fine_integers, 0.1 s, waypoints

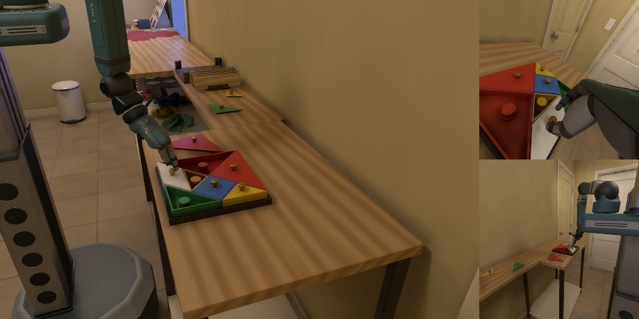R 362 -378 78, 30 8 -95, 21 -98 -1, 16, tips 15 25 124, 15 69 125, 6 43 74. Base. Camera 255 -1203 532, 30 82 -48, 94 -34 -1
36206,-37827,7791,-30383,-3173,-4879,1552,1529,2549,12428,1528,6874,12525,586,4327,7374,0,0,0

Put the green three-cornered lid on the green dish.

37825,-35086,9184,-30370,-3183,-4881,1509,1550,2545,12433,1524,6862,12517,668,4342,7350,13,0,-6
